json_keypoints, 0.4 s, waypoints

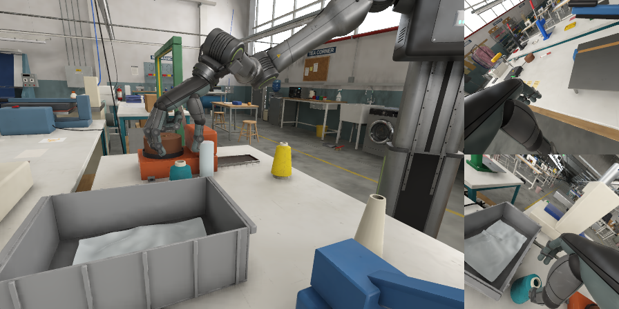R 567 -681 163, 0 0 -100, 71 -71 0, 60, tips 18 17 148, 28 95 149, 8 95 149, -12 48 79, -25 46 71. L 728 265 231, 0 0 -100, -100 0 0, 114, tips 18 13 147, 25 -124 148, 5 -124 149, -15 -125 145, -33 -123 122. Camera 1018 -375 303, -90 -34 -28, -37 93 3
{"right": {"points": [566.0, -680.7, 283.3, 538.1, -652.3, 163.2, 594.9, -709.1, 163.4], "thumb": [17.6, 17.0, 148.0], "index": [28.1, 94.9, 148.8], "middle": [7.9, 95.3, 149.0], "ring": [-11.8, 47.9, 78.6], "little": [-25.2, 46.4, 70.6]}, "left": {"points": [728.5, 264.5, 350.8, 661.1, 264.6, 231.0, 795.3, 264.6, 230.7], "thumb": [17.9, 12.6, 147.0], "index": [25.1, -124.1, 148.4], "middle": [4.8, -124.5, 149.1], "ring": [-15.0, -125.3, 144.6], "little": [-33.4, -122.9, 122.4]}}

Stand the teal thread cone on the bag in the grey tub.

{"right": {"points": [549.5, -691.2, 274.5, 516.9, -657.8, 154.4, 583.1, -724.1, 154.6], "thumb": [17.6, 10.5, 148.0], "index": [28.1, 100.6, 148.8], "middle": [7.8, 101.0, 149.0], "ring": [-11.9, 47.9, 78.8], "little": [-24.9, 46.5, 70.6]}, "left": {"points": [728.9, 264.5, 350.7, 661.6, 264.6, 230.7, 795.8, 264.6, 230.6]}}
